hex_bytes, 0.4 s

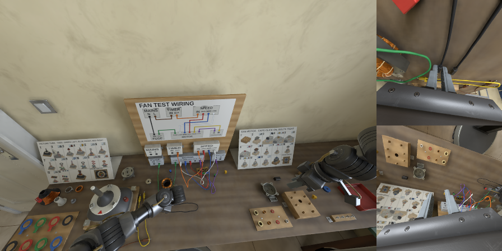R 426 512 224, -12 98 16, -84 -1 -55, 28. L -172 848 245, -57 82 4, -7 0 -100, 11. Base. Camera 864, 0 67 75, 100 0 0

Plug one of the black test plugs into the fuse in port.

800800800800800800BE072879771E86A89286DFFF800800800
